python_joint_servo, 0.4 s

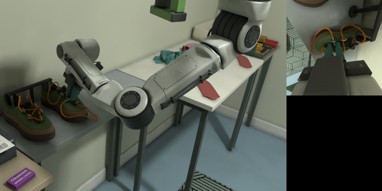R joints -91 56 76 95 -51 -85 -105, 758 334 97, 32 12 -94, 88 33 34, 15. Torso joints 449. Camera -203 718 664, 70 -54 -47, -56 -82 10
arm.servo_j([-1.595, 0.975, 1.335, 1.659, -0.883, -1.477, -1.840])
arm.gripper.move(0.015)
torso.move(0.449)

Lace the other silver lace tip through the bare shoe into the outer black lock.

arm.servo_j([-1.591, 0.971, 1.351, 1.630, -0.878, -1.445, -1.830])
